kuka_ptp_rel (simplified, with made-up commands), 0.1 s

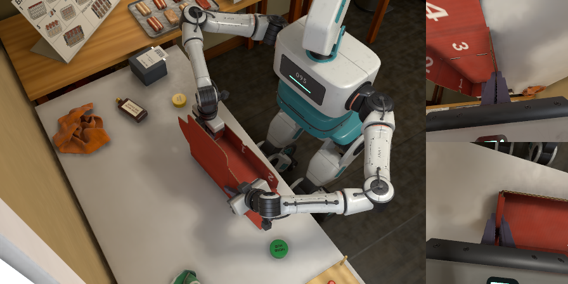R joints 112 32 -112 102 -74 77 -114, 448 -132 23, 0 0 -100, 2 100 0, 8. L joints 92 43 -92 80 132 -65 -63, 535 91 76, -2 -72 -70, 100 -2 -1, 2. Torso joints 228. Base. Camera 959 613 1388, -32 -45 -84, -78 62 -3

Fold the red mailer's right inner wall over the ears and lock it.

R: PTP_REL {A1 -0.03, A2 0.69, A3 -0.09, A4 0.13, A5 -0.02, A6 0.14, A7 -0.38}
R: GRIP(0.0)
L: PTP_REL {A1 0.05, A2 -0.01, A3 -0.02, A4 0.08, A5 -0.04, A6 0.04, A7 0.09}
L: GRIP(0.0)
